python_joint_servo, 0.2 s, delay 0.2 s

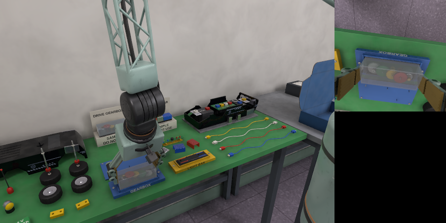R joints -56 55 130 49 -28 8, 484 467 850, 42 0 -91, 1 100 0, 135. Torso joints 262. Camera -132 631 1362, 82 -40 -41, -45 -89 -4
arm.servo_j([-0.983, 0.955, 2.267, 0.863, -0.482, 0.146])
arm.gripper.move(0.135)
torso.move(0.262)

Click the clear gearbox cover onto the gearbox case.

arm.servo_j([-0.982, 0.958, 2.266, 0.859, -0.481, 0.149])
arm.gripper.move(0.150)
